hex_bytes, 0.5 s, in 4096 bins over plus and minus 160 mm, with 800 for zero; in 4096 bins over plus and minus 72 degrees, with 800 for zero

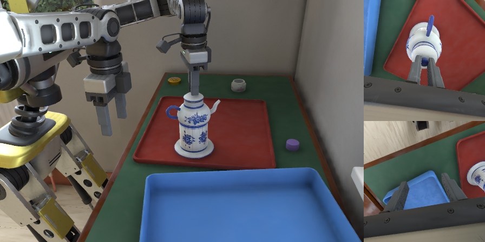R -159 346 614, 0 100 0, 25 0 97, 67. L 22 360 810, 0 100 0, -21 0 98, 14. Base. Camera 563, -1 49 87, 100 3 0

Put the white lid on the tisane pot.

8008008008008008006407F88087D9800800800BB4800800800
